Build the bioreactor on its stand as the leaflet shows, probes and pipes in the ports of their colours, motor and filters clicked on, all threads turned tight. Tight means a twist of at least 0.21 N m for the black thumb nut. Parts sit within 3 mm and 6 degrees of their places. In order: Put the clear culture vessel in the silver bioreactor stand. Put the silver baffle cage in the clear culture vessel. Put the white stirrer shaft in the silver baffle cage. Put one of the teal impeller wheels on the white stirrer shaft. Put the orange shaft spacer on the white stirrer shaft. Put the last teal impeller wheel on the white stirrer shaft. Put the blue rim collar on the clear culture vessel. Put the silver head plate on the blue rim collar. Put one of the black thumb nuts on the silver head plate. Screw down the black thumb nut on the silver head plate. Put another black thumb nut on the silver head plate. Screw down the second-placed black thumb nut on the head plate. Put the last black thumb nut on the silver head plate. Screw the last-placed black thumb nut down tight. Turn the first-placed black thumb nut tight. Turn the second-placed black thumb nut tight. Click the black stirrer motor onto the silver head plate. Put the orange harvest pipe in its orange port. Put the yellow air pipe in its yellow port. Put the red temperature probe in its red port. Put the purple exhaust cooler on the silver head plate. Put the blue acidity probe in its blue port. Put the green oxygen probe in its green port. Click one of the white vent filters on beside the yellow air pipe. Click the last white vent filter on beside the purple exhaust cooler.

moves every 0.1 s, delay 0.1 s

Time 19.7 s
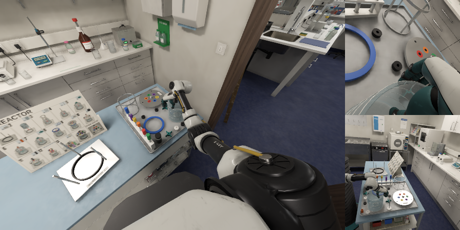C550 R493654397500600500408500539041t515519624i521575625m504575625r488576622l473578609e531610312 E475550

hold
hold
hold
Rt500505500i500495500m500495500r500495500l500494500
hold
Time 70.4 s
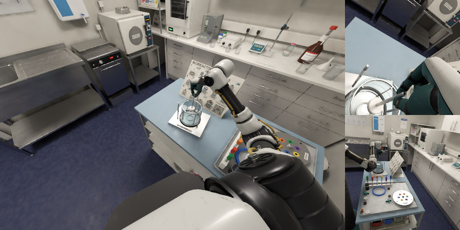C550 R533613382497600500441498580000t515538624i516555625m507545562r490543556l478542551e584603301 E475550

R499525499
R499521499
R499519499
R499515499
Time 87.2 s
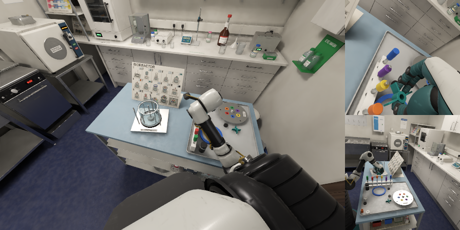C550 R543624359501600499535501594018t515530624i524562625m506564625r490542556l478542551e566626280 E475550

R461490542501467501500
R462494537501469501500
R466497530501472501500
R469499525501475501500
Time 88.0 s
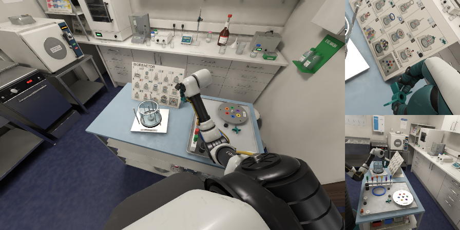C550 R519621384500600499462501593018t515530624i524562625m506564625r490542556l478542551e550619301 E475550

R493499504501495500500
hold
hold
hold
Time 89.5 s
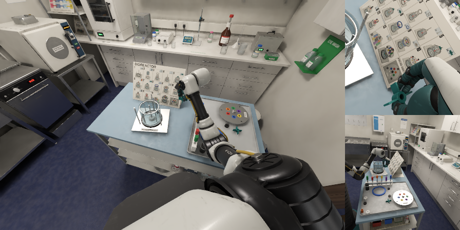C550 R517621386500600500456500590018t515530624i524562625m506564625r490542556l478542551e548618303 E475550

B500500554
B500500562
B500500568
B500500567
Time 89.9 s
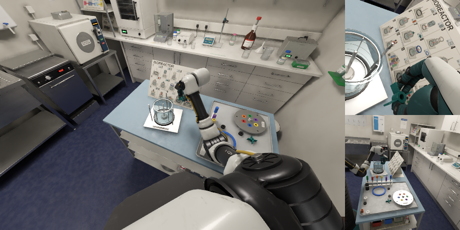C550 R517621386500600500456500590018t515530624i524562625m506564625r490542556l478542551e550618302 E475550

B500500560
B500500550
B500500535
B500500518
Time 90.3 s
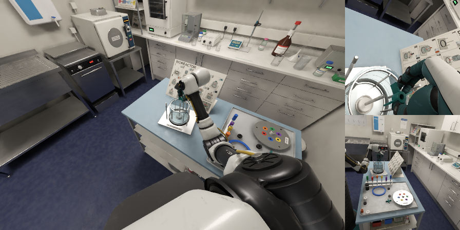C550 R517621386500600500456500590018t515530624i524562625m506564625r490542556l478542551e549618302 E475550

Rt501509498i499495498m500494497r500501500
hold
hold
hold
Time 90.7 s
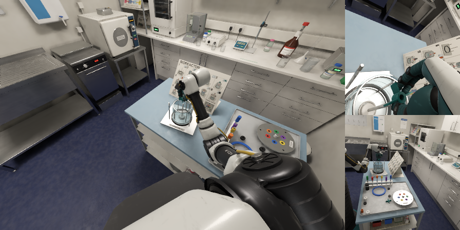C550 R517621386500600500456500590018t515529624i523561625m506563624r490543556l478542551e548618303 E475550

hold
R500503496500503500500
R502507493500505501500
R502509493500504501500
R501506496
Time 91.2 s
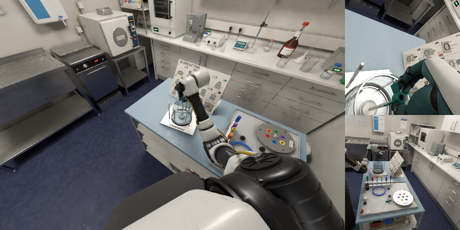C550 R517623385500600500459500591018t515529624i523561625m507563624r490543556l478542551e548620301 E475550

R499503498
hold
hold
hold
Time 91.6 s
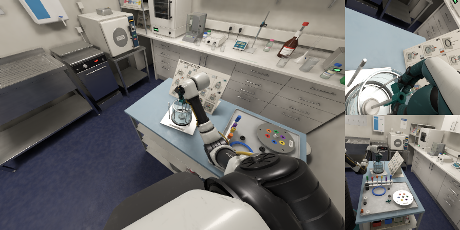C550 R517625384499600500461500592018t515529624i523561625m507563624r490543556l478542551e549621300 E475550

hold
R500498499
hold
R499500500501501499500
R498502500
R498503499
R499503498
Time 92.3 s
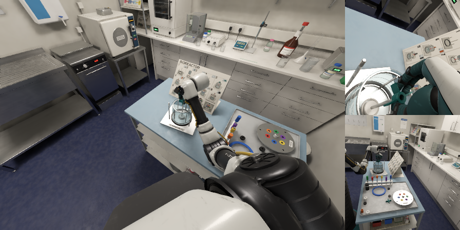C550 R517626385500600500461500592018t515529624i523561625m507563624r490543556l478542551e548621299 E475550

R500503498t501511497i500496499
R500503499
R500503499
R499503499
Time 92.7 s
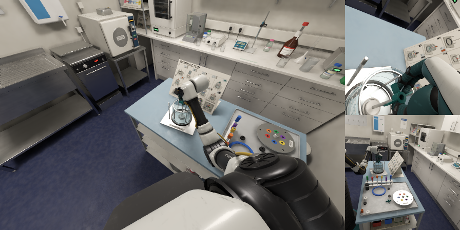C550 R517628384500600500461500592018t515529624i523562625m507563624r490543556l478542551e548622298 E475550

R499503499
R499502499
hold
hold
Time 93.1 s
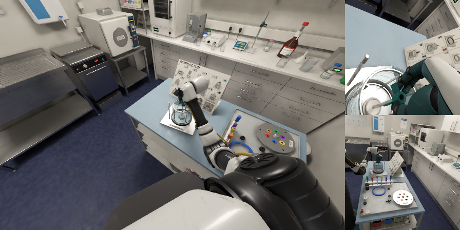C550 R517629385500600500461500592018t515529624i523562625m507563624r490543556l478542551e548622298 E475550

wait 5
R499502498
R499507498
R499512498
R499515499
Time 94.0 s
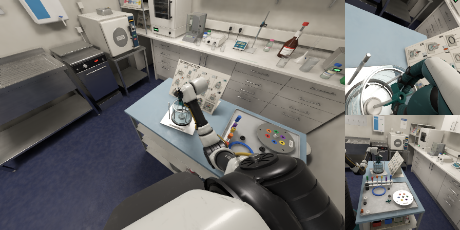C550 R517631384500600500461500592018t515529624i523562625m507563624r490543556l478542551e548623297 E475550

R499516499
R499516498
R499514498
R500512498
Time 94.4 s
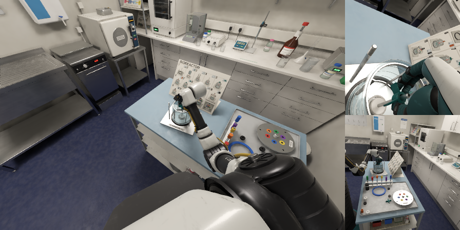C550 R517638384500600500461500592018t515529624i523562625m507563624r490543556l478542551e548624294 E475550

R500510499
R500509499
R499506499
R499504498m499496499
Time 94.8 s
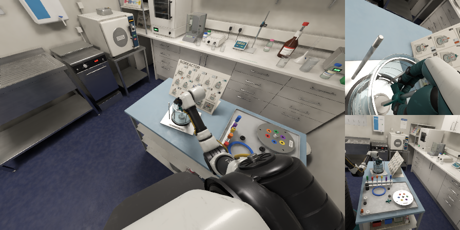C550 R517643384500600500461500592018t515529624i523562625m507563624r490543556l478542551e548625292 E475550

R499502499
hold
hold
hold
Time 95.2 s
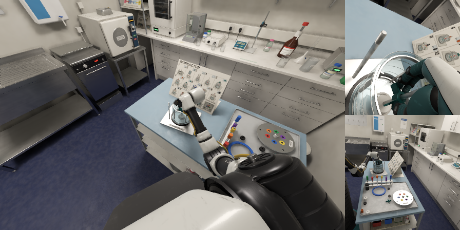C550 R517645384500600500461500592018t515530624i523562625m506563625r490543556l478542551e548626291 E475550

Rt501505499i500498499m500497499
Rt500499500i500499500m500499500
Rt500498500i500502500m500502500
Rt500496500i500504500m500505500
Ri500504500
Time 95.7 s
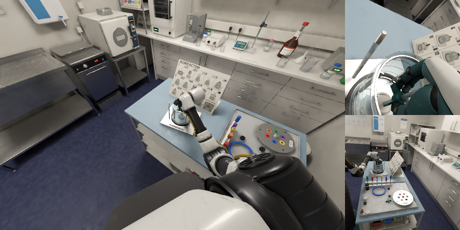C550 R517645384500600500461500592021t515528624i523562625m506564625r490543556l478542551e548626291 E475550

hold
Ri500503500r500500503l500499501
Rr500500504l501498505
Rr500499503l500499504
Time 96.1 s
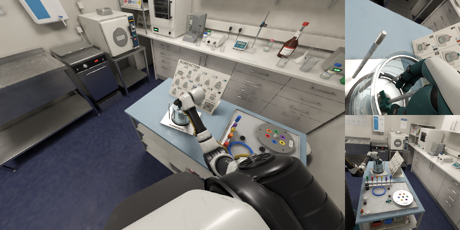C550 R517645384500600500461500592028t515525624i523567625m506568625r490543557l478541551e548626291 E475550

Rr500498506l500499503
Rl500500502
Rr500500502
Rr500500502l501500502
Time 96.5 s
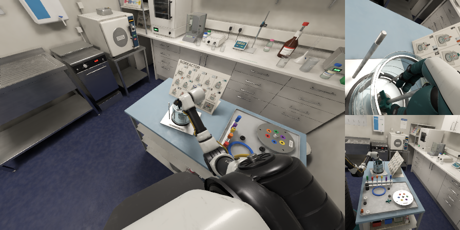C550 R517645384500600500461500592029t515525624i524568625m506568625r490541564l478540556e548626291 E475550

hold
R501498497l500500502
R503498496r500499501
hold
Rl501500501
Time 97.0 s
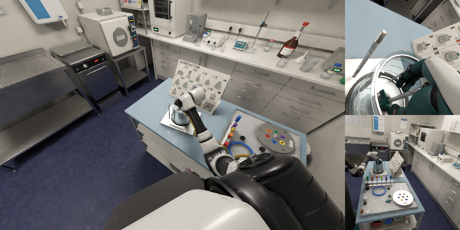C550 R518645384500600500461500592029t515525624i524568625m506568625r490541566l478540559e549626291 E475550

hold
Rt500505500i500497500m500496500
hold
Ri500496500m500496500
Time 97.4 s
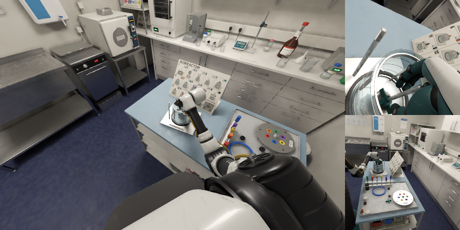C550 R518645384500600500461500592025t515527624i524567625m506566625r490540566l479540559e549626291 E475550

Rt500504500i500496500m500496500
Ri500496500m500496500
Rt500504500i500496500m500496500
Rt500504500i500496500m500495500
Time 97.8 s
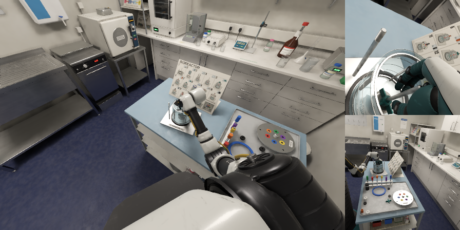C550 R518645384500600500461500592015t515532624i524562625m506561625r490540566l479540559e549626291 E475550

Rt500504500i500496500m500495500
Rt500504500i500496500m500495500
Rt500504500i500496500m500495500
Rt500504500i500496500m500495500
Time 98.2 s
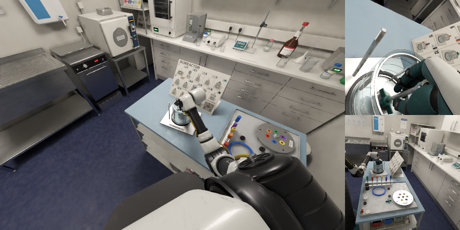C550 R518645384500600500461500592005t516537624i524557625m506555625r490540566l479540559e549626291 E475550

Rt499504500i500496500m500496500
Rt499500500i500495500
Rt500503499i500499500
Rt501507498i499498499m500497498r500500498l500500499
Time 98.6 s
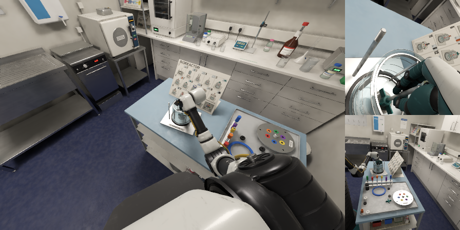C550 R518645384500600500461500592000t515538625i524553626m506552626r490540566l479540559e549626291 E475550

Rt501510496i499498498m500496497r500500497l500500497
Rt501509497r500500497
Rt500506498m499497499r500500497l500500498
Ri499496499r500500497l500500498
